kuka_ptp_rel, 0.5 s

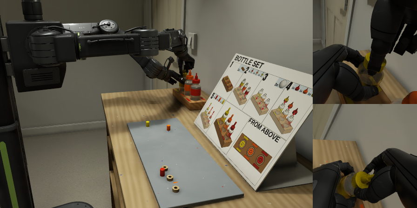R joints 92 12 -94 56 79 -54 24, 690 -13 122, -1 -1 -100, 91 42 -1, 15, tips 11 21 104, 13 60 105, 6 37 60, -8 34 53, -18 33 48. L joints 96 -1 -126 71 -140 71 4, 689 -11 80, 75 -33 -57, -40 -91 0, 38, tips 13 -14 104, 20 -65 105, 6 -66 105, -9 -36 47, -18 -35 42. Torso joints 694. Base. Camera 2 -1088 406, 42 85 -33, 89 -45 0

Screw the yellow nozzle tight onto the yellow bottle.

R: PTP_REL {A1 1.11, A2 -15.13, A3 -5.24, A4 -16.42, A5 -7.22, A6 -21.45, A7 41.59}
R: GRIP(0.2)
R: SET_thumb({thumb_x 0.7, thumb_y 0.8, thumb_z -1.2})
R: SET_index({index_x 1.0, index_y -0.6, index_z -1.1})
R: SET_middle({middle_x 0.0, middle_y 0.2, middle_z -4.1})
R: SET_ring({ring_x 0.0, ring_y 0.0, ring_z -1.5})
R: SET_little({little_x -0.5, little_y 0.3, little_z -2.1})
L: PTP_REL {A1 -0.06, A2 -0.08, A3 0.00, A4 -0.16, A5 0.02, A6 -0.04, A7 -0.07}
L: GRIP(23.6)
